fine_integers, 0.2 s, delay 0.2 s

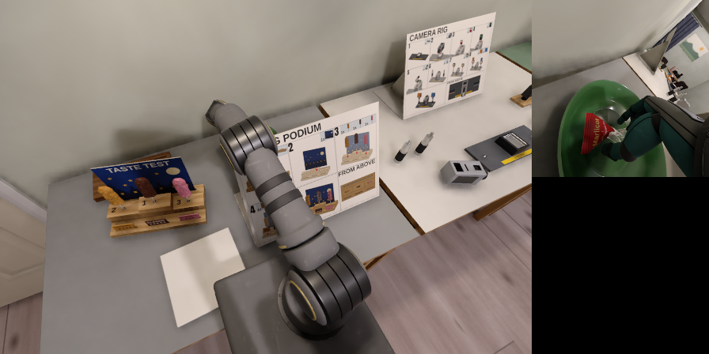R 592 -73 26, 0 0 -100, 1 -100 0, 24, tips 13 14 104, 12 64 105, 5 37 62. Base. Head -23 55. Camera 6 131 722, 52 -22 -82, -39 -92 0
59232,-7349,2625,31377,188,-54,2407,1289,1386,10437,1242,6442,10516,548,3665,6186,0,0,0,-3978,9679

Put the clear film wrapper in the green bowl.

59201,-7397,4860,31378,187,-54,2419,1297,1360,10474,1235,6459,10505,547,3615,6229,-6,-13,1,-3955,9650
